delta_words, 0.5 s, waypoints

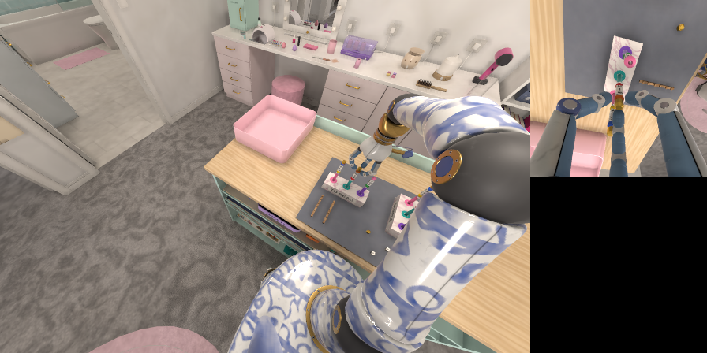R 354 525 393, 0 100 2, -78 1 -63, 22, tips 0 -19 147, 17 9 147, -17 10 147. Base. Camera 715, 0 83 56, 100 0 0

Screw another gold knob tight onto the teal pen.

R right 0 tipaway 0 close 10t500505500i495498500m504498500 B500500500
